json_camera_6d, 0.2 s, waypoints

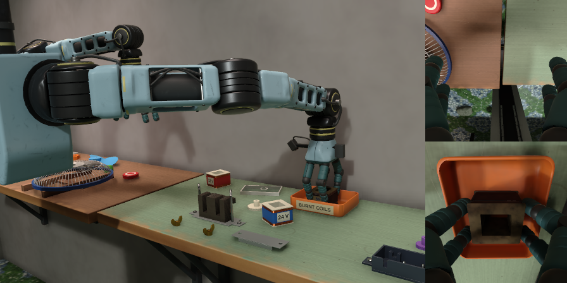R 269 124 1050, 6 98 18, 63 -18 76, 51, tips 19 -33 130, 19 34 131, -19 33 131, -19 -34 131. L -219 -72 1229, 6 98 18, 75 7 -65, 112, tips 19 66 131, 19 -66 131, -19 -66 131, -19 66 131. Base. Camera 367, -6 -98 -18
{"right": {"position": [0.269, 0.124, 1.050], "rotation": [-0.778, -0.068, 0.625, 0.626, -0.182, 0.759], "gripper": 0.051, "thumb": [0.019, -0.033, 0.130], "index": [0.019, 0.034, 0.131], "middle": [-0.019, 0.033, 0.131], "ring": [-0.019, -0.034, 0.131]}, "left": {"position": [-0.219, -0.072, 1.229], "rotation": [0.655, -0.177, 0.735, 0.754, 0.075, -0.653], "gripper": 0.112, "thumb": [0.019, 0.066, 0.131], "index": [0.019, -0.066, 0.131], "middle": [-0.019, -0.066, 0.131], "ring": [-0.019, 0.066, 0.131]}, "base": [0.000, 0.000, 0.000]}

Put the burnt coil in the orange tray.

{"right": {"position": [0.270, 0.125, 1.051], "rotation": [-0.778, -0.068, 0.625, 0.626, -0.181, 0.759], "gripper": 0.036, "thumb": [0.019, -0.025, 0.129], "index": [0.019, 0.020, 0.128], "middle": [-0.019, 0.020, 0.129], "ring": [-0.019, -0.021, 0.128]}, "left": {"position": [-0.219, -0.071, 1.229], "rotation": [0.655, -0.176, 0.735, 0.754, 0.075, -0.653], "gripper": 0.112, "thumb": [0.019, 0.066, 0.131], "index": [0.019, -0.066, 0.131], "middle": [-0.019, -0.066, 0.131], "ring": [-0.019, 0.066, 0.131]}, "base": [0.000, 0.000, 0.000]}
